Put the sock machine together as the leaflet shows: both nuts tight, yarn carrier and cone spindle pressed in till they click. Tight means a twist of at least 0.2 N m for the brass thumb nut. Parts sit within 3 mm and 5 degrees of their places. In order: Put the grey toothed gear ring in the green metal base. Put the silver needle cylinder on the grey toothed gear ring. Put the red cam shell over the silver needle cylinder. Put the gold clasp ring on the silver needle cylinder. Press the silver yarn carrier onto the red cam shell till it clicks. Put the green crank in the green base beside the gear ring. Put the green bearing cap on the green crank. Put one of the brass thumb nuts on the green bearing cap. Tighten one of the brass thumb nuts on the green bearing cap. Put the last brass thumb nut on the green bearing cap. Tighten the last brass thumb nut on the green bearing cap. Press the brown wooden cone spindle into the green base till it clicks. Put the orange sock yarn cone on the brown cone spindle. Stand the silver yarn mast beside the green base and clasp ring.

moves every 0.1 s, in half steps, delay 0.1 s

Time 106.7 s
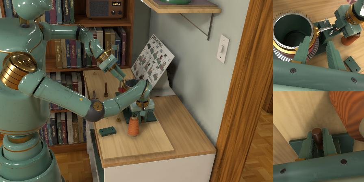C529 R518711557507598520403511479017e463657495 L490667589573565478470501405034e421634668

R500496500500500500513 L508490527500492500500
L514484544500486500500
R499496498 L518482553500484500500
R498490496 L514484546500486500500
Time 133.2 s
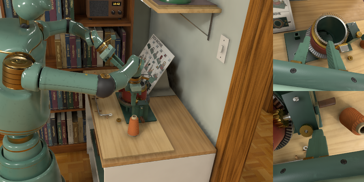C529 R504689563502600500522499402000e472631498 L488662616575565488483501402034e402628681

R499498542
R510498526
R516496517
R519492513
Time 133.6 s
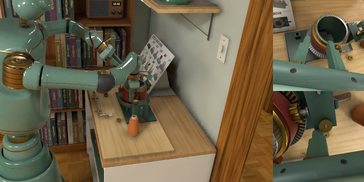C529 R503689572501600500522500402000e471631507 L487662617575565488483501402034e402628681

R518482510
R512474503502492499536
R509478491500458500500e501488493
R505488478499420498500e506498480
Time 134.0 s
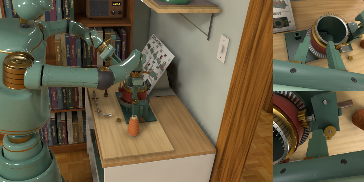C529 R507686574501600500524500403000e470629511 L488662617575565488483501402034e402628681

R502496475499402498500
R501500478500402500500
R500502485500400500500
R498504492500406500500
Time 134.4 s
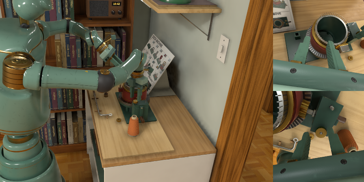C529 R508685569502600500580499440036e471631506 L488663617575566487483501402034e402628681

R498502496500444500500
R499500498500482500500
hold
hold
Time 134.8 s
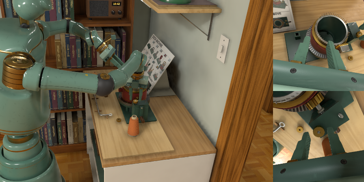C529 R508685568502600501598498481036e471633505 L488662617575565488483501402034e402628681

R498504501
R498508501
R499516498
R499520498498500501500
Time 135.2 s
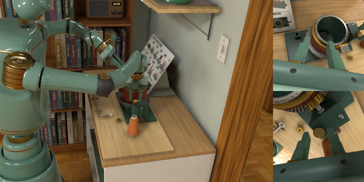C529 R508686568502600501598499481036e471634505 L488662617575565488483501402034e402628681

R499516498
R498510501
hold
hold
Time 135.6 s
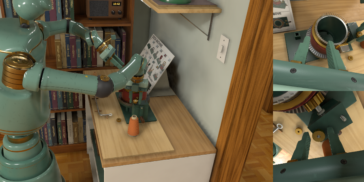C529 R508690568501600500598499481036e470636506 L488663617575566488483501402034e402628681

R500500500500500500464
hold
hold
hold
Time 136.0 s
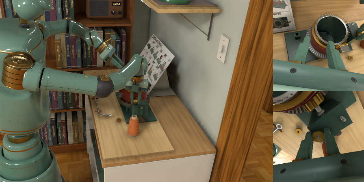C529 R508690568501600500598499481024e470636506 L488662617575565488483501402034e402628681

R498500501500524500500
R498500501500566500500
R498500501500592500500e504484498
R498500501500600500500
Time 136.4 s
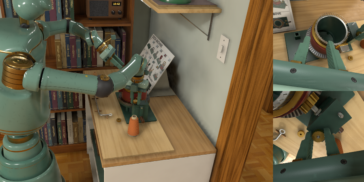C529 R508690568501600500591499458024e470635506 L488662617575565488483501402034e402628681

R499500498500604500500
R499500498499602498500
R499500498499602498500
R499500498500604500500
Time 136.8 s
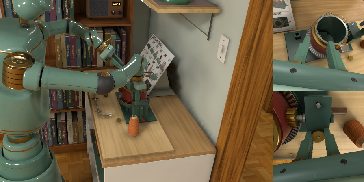C529 R508690568501600500536500407024e471632505 L488663617575565488483501402034e402628681

R499500498498602501500e502480504
R499500498498602501500
R499500498498602501500
R499500498498604501500
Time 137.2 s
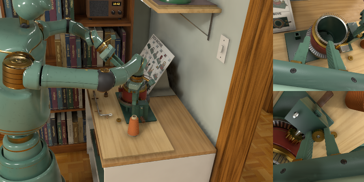C529 R508690568501600500459500409024e472628506 L488662617575565488483501402034e402628681

R498500496498604501500
R498500496498602501500e502478504
R498500496498602501500
R498500496498604501500
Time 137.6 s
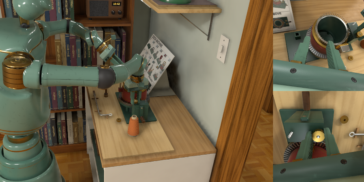C529 R508690568500600500410500456024e472625506 L488663617575566488483501402034e402628681

R498500496498604501500
R497500497500604500500
R497500499500602500500
R497500499501604502500e501480506
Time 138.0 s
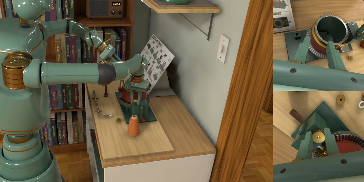C529 R508690568501600500409501541025e472621507 L488663617575565488483501402034e402628681

R497500499500606500500
R499500498500604500500
R500500500500604500500
R499500498500602500500e497476508
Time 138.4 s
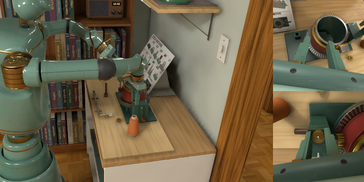C529 R507690568500600500465500594025e472617508 L488662617575565488483501402034e402628681

R499500498500582500500
R499500498500540500500
hold
hold
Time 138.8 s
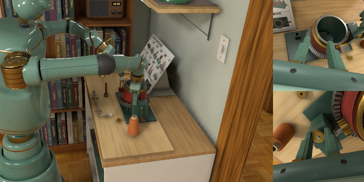C529 R508690568500600500520500598024e471613509 L488663617575565488483501402034e402628681

R499500498500534500500
R499500498500568500500
R499500498500578500500
R499500498500582500500e499494503
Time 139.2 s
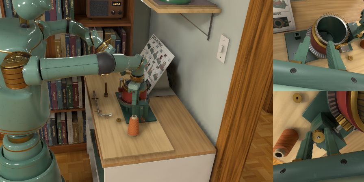C529 R508690568500600501537499593024e471612510 L488663617575565488483501402034e402628681

R499500498500582500500
R499500498499574498500
R497500499499546498500
hold
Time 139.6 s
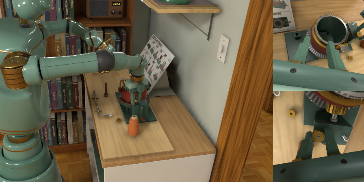C529 R508690568501600500586499550024e471610511 L488662617575565488483501402034e402628681

hold
hold
R497500499501500502514
R497500499501500502510
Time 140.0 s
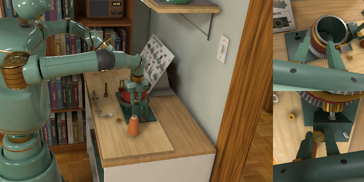C529 R508690568501600500590499544024e471610511 L488663617575565488483501402034e402628681

hold
hold
R500500500500490500500
R500500500500450500500
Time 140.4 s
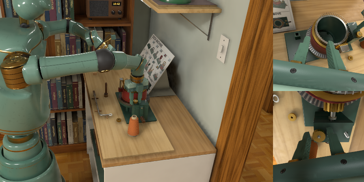C529 R508690568501600500590499544034e471610511 L488662617575565488483501402034e402628681

R498500501500410500500
R498500501500396500500
R498500501500392500500
R502500499500394500500e502520490
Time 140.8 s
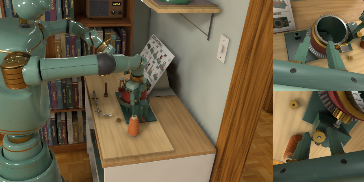C529 R507690568500600500552500585034e471614509 L488662617575565488483501402034e402628681

R500500500500394500500
R500500500500392500500
R500500500501394502500e500516496
R499500498501392502500
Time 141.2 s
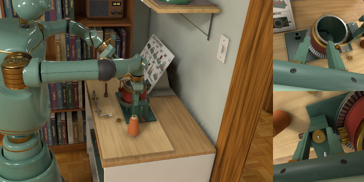C529 R508690568500600500473500596034e472619507 L488662617575565488483501402034e402628681

R500500500500392500500
R500500500500394500500
R498500501500392500500
R498502501500394500500
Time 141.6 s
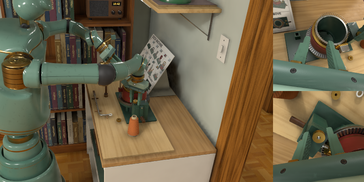C529 R508690568500600500411500545034e472623506 L488662617575565488483501402034e402628681

R498500501500404500500e497512499
R498500501500444500500
R498500501500492500466
R498500501500546500500
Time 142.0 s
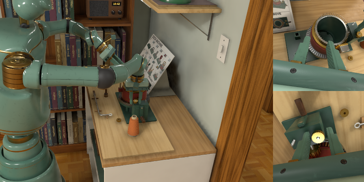C529 R508690568500600499402500482033e472626506 L488662617575565488483501402034e402628681

R500500500500584500500
R501500497500600500500
R499500498500602500500e501478502
R497500499500602500500
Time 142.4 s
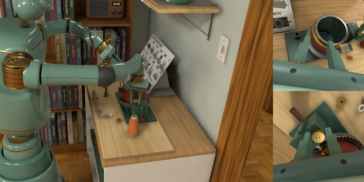C529 R508690568500600500406500534024e472624506 L488663617575565488483501402034e402628681

R497500499500602500500
R498500501500604500500
R500500500500604500500
R499500498500604500500e500478504
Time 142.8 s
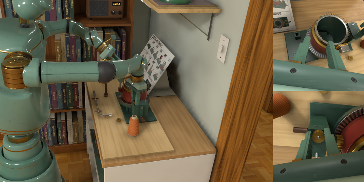C529 R508690568500600500457500590025e472619507 L488663617575565488483501402034e402628681

R499500498500594500500
R499500498500554500500
hold
hold
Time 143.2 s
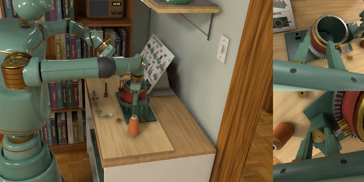C529 R508690568500600500518500598024e472616508 L488663617575565488483501402034e402628681

hold
hold
R497500499500534500500
R497500499500568500500
R499500498500580500500
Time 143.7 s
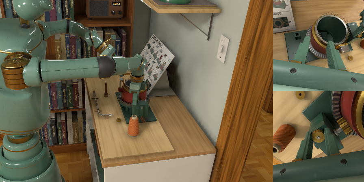C529 R508690568500600500529500596024e472615508 L488662617575565488483501402034e402628681

R499500498500580500500e495480509
R499500498500580500500
R497500499500576500500
R497500499500546500500
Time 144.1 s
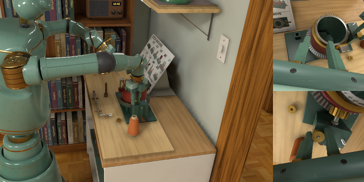C529 R508690568501600501578499562024e471611510 L488662617575565488483501402034e402628681

R499500498500516500500
hold
hold
R499500498500502500514
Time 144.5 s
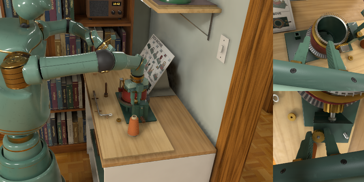C529 R508690568501600501589499545023e471610511 L488663617575565488483501402034e402628681

R499500498500502500511
hold
hold
R498500501500476500500
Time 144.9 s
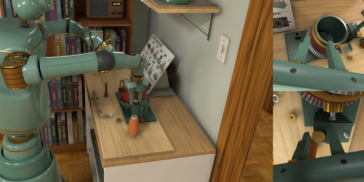C529 R508690568501600501590499544035e471610510 L488662617575565488483501402034e402628681

R498500501500434500500
R498500501500406500500
R500500500500398500500e503518492
R499500498500398500500
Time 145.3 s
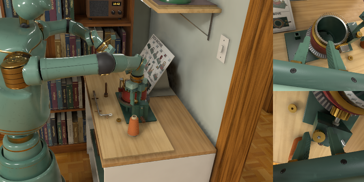C529 R507690568501600500563499577034e471613509 L488662617575565488483501402034e402628681

R499500498500400500500
R500500500500420500500
R500500500500462500500
R500500500
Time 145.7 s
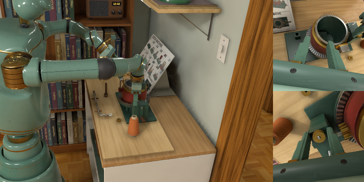C529 R507690568500600500497500600035e472617507 L488662617575565488483501402034e402628681

hold
R500500500500502500466
hold
R499500498500500500500
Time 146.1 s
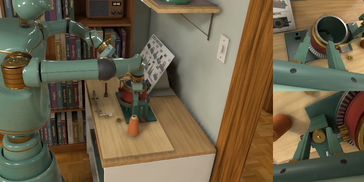C529 R508690568500600500493500600024e472617508 L488662617575565488483501402034e402628681

hold
R499500498500508500500
R499500498500544500500
R499500498500582500500e498480505
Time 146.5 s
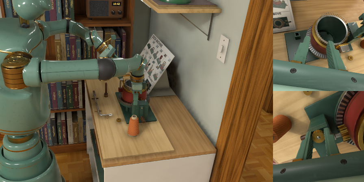C529 R508690568500600500499500600024e472617508 L488662617575565488483501402034e402628681

R499500498500602500500
R497500499500606500500
R497500499500604500500
R499500498500598500500
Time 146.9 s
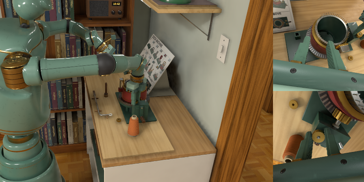C529 R508690568501600501567499574025e471613509 L488663617575565488483501402034e402628681

R497500499500562500500
hold
R497500499500504500500
hold
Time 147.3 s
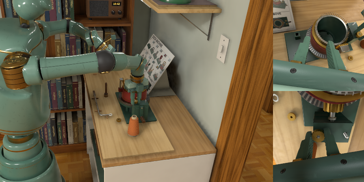C529 R508690568501600500589499545023e471611510 L488663617575565488483501402034e402628681

R498500501500500500515
R498500501500500500512
R496500502501498502500
hold
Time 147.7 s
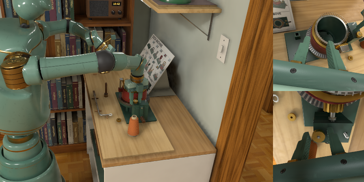C529 R508690568501600500590499544035e471611510 L488662617575565488483501402034e402628681

R498498501e497492503
R498492501
R500484500500494500500
R499468498502466499500
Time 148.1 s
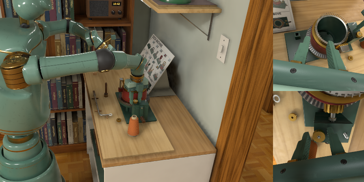C529 R507689568500600501589499545035e471610511 L488662617575565488483501402034e402628681

R496454502504434498500
R486442508506408495500
R474434514509394491500
R464430518512392488500
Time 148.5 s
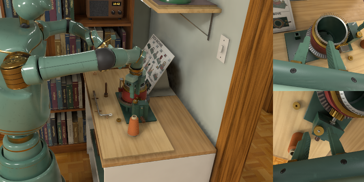C529 R505678569502600505551495586035e471607506 L488663617575565487483501402034e402628681

R461430520512394483500
R459430521511398480500
R455434523511398475500e499484465
R455452521510406469500
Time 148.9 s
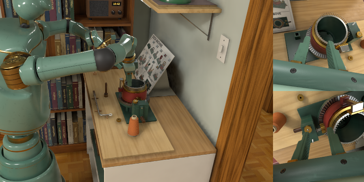C529 R497663574508598517471486595035e472603497 L488663617575565487483501402034e402628681

R453476517508412464506
R454512510505414458500
R461546502499414454500
R468566497491412451500
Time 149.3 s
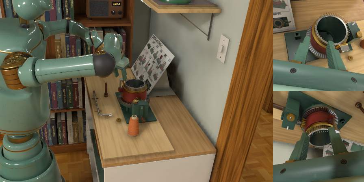C529 R487661577521593531415501553041e473604489 L488662617575565487483501402034e402628681

R473572495486410449500
R475576494480410447500
R477576493474412444500
R477576493472414443500
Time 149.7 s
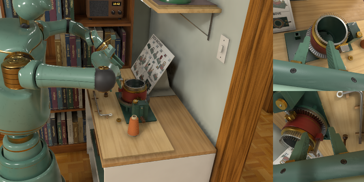C529 R481678576533587538410541486041e474617485 L488662617575566487483501402034e402628681

R477574493467416442500e499532512
R478574490464422440500e499524522
R483574486461424439500
R495570476457432438500
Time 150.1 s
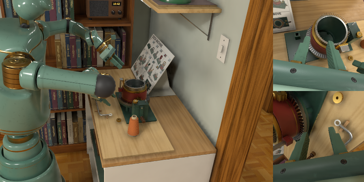C529 R476695574546579540463559428041e473625488 L488662617575565488483501402034e402628681

R510560465452438438500
R529534458446436439500e501494511
R542510457441434443500e501492482
R535500466450448459500e499504470
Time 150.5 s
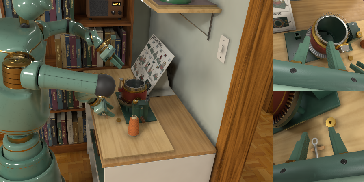C529 R479705568560570539521534408041e473628492 L488662617575566488483501402034e402628681

R522498477466466474500e498512472
R510498489483484486500e499510483
Re498504496
hold
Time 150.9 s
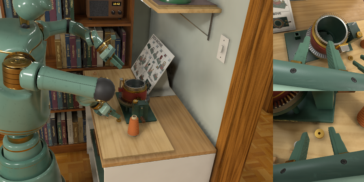C529 R485705562565566538550500414041e473629487 L488662617575565488483501402034e402628681

hold
R502506504501500502500
R505514506
R509524509501498502500
